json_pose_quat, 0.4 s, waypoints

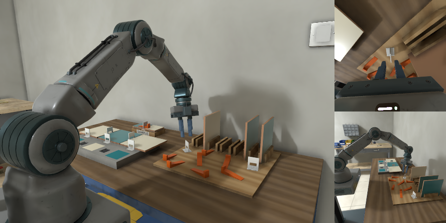R 652 31 905, -15 -20 -97, 79 -61 0, 24. Base. Camera -132 -457 1202, 78 59 -21, 60 -80 -2
{"arm": {"position": [0.652, 0.031, 0.905], "rotation": [0.057, 0.889, 0.439, -0.115], "gripper": 0.024}, "base": [0.000, 0.000, 0.000]}

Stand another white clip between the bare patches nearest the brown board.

{"arm": {"position": [0.657, 0.028, 0.867], "rotation": [0.057, 0.894, 0.429, -0.118]}}
